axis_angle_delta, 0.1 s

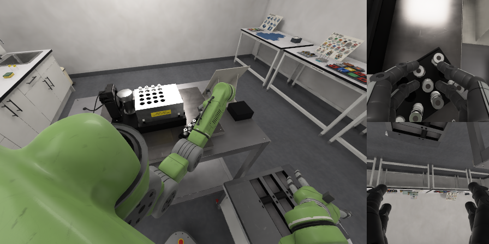R 500 -169 1177, 79 -22 -57, 28 96 0, 126, tips 18 -74 147, 18 74 147, -18 74 147, -18 -74 147. L 651 378 1114, 24 44 -87, 88 -48 0, 28, tips 18 22 147, 18 -22 147, -18 -22 146, -18 21 146. Base. Head 42 46. Camera 93 54 1683, 52 46 -72, 67 -74 0

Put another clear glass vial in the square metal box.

right position: 0.0 0.0 0.0; rotation: -0.61 0.79 -0.05 0.1; thumb: 0.0 0.0 0.0; index: 0.0 0.0 0.0; middle: 0.0 0.0 0.0; ring: 0.0 0.0 0.0
left position: 0.0 0.0 0.0; gripper: 2.1; thumb: 0.0 -0.5 0.0; index: 0.0 0.5 0.0; middle: 0.0 0.4 0.0; ring: 0.0 -0.4 0.0
base: 0.0 0.0 0.0
